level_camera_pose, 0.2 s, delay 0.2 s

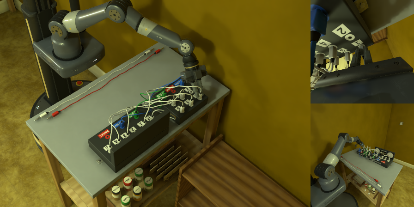R 228 1270 1168, 30 79 -54, 88 -1 48, 13. Base. Camera 2144, 2 75 66, 100 -2 0
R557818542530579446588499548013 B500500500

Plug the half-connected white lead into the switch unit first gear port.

R557817542530579446588499548028
